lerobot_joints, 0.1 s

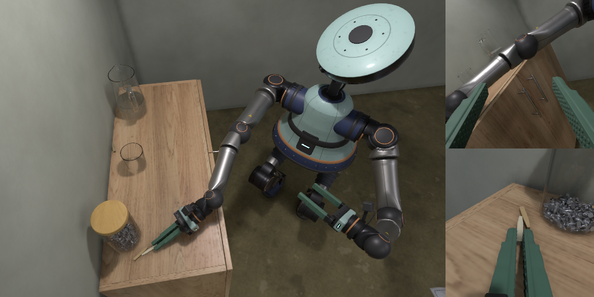R joints 90 0 -101 21 -147 41 75, 824 -201 12, 90 -31 -30, -32 -95 0, 7. L joints 57 33 -20 84 -48 90 -74, 439 113 130, -23 -97 -7, -88 24 -40, 80. Torso joints 68. Camera 938 129 917, -49 -34 -80, -59 81 1
{"right_j1.pos": 90.4, "right_j2.pos": -0.2, "right_j3.pos": -100.8, "right_j4.pos": 20.6, "right_j5.pos": -147.0, "right_j6.pos": 40.8, "right_j7.pos": 74.8, "right_grip.pos": 9, "left_j1.pos": 56.9, "left_j2.pos": 33.1, "left_j3.pos": -19.7, "left_j4.pos": 84.4, "left_j5.pos": -48.4, "left_j6.pos": 89.6, "left_j7.pos": -73.7, "left_grip.pos": 100, "t1.pos": 67.9}

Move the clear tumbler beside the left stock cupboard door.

{"right_j1.pos": 90.3, "right_j2.pos": -1.8, "right_j3.pos": -100.8, "right_j4.pos": 18.6, "right_j5.pos": -146.7, "right_j6.pos": 42.6, "right_j7.pos": 74.6, "right_grip.pos": 0, "left_j1.pos": 56.9, "left_j2.pos": 33.1, "left_j3.pos": -19.7, "left_j4.pos": 84.4, "left_j5.pos": -48.4, "left_j6.pos": 89.6, "left_j7.pos": -73.7, "left_grip.pos": 100, "t1.pos": 67.7}
